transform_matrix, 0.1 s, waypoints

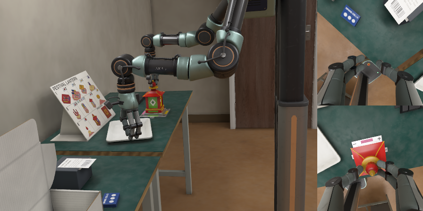R 561 -396 177, 0 -4 -100, -16 -99 4, 31, tips 0 -24 145, 12 23 147, -12 24 147. L 458 402 172, 0 0 -100, 68 -74 0, 26, tips 0 22 146, 12 -20 147, -12 -20 146. Base. Camera 93 1531 583, 22 -94 -26, -98 -20 -7
right matrix: 0.988 -0.155 -0.002 0.561 -0.155 -0.987 -0.039 -0.396 0.004 0.039 -0.999 0.177; gripper: 0.031; thumb: 0.000 -0.024 0.145; index: 0.012 0.023 0.147; middle: -0.012 0.024 0.147
left matrix: 0.735 0.678 -0.001 0.458 0.678 -0.735 -0.001 0.402 -0.002 0.000 -1.000 0.172; gripper: 0.026; thumb: 0.000 0.022 0.146; index: 0.012 -0.020 0.147; middle: -0.012 -0.020 0.146
base: 0.000 0.000 0.000

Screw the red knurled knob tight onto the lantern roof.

right matrix: 0.992 0.127 0.010 0.560 0.127 -0.991 -0.039 -0.396 0.005 0.040 -0.999 0.177; gripper: 0.032; index: 0.012 0.024 0.147; middle: -0.012 0.025 0.147
left matrix: 0.735 0.678 -0.004 0.458 0.678 -0.735 0.000 0.402 -0.004 -0.003 -1.000 0.172; index: 0.012 -0.021 0.147; middle: -0.012 -0.021 0.147
base: 0.000 0.000 -0.001
